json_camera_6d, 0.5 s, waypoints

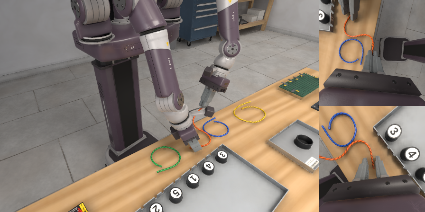R 124 132 675, 43 67 61, 19 59 -78, 23. L 174 -7 764, -32 88 35, -59 -48 65, 4. Camera 525, 0 -80 -60
{"right": {"position": [0.124, 0.132, 0.675], "rotation": [0.884, -0.451, -0.125, 0.193, 0.594, -0.781], "gripper": 0.023}, "left": {"position": [0.174, -0.007, 0.764], "rotation": [-0.736, -0.001, -0.677, -0.594, -0.478, 0.647], "gripper": 0.004}}

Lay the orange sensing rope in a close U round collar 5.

{"right": {"position": [0.124, 0.132, 0.674], "rotation": [0.885, -0.449, -0.124, 0.193, 0.596, -0.780], "gripper": 0.000}, "left": {"position": [0.174, -0.006, 0.764], "rotation": [-0.735, -0.008, -0.678, -0.594, -0.476, 0.649], "gripper": 0.000}}
